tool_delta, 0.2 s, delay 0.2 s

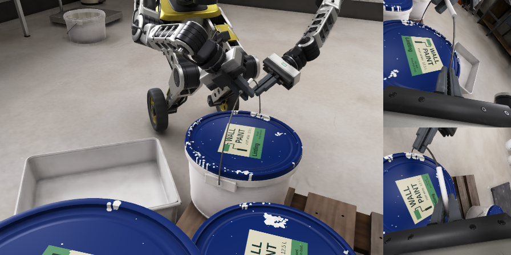R 147 390 772, 70 71 8, 69 -64 -33, 9. L 203 447 905, -76 47 -45, -61 -30 73, 3. Camera 902, 1 54 84, 100 -1 0

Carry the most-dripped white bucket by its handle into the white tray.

R506511480500500501491 L516509493499499501497
